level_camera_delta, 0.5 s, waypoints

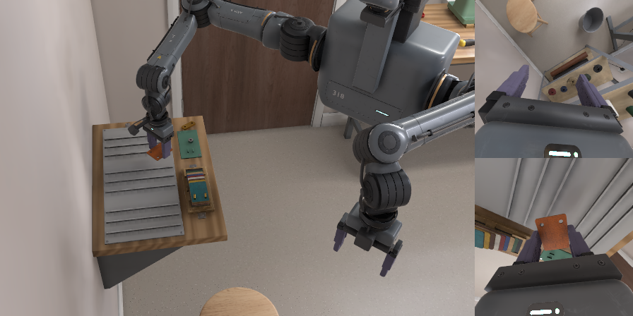R -198 1261 1280, -1 100 0, -76 0 65, 53. L 299 918 640, 0 100 0, 83 0 -56, 94. Base. Camera 1331, 3 71 70, 100 -5 0

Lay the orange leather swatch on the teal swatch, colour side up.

R576496415500435500496 B500500500
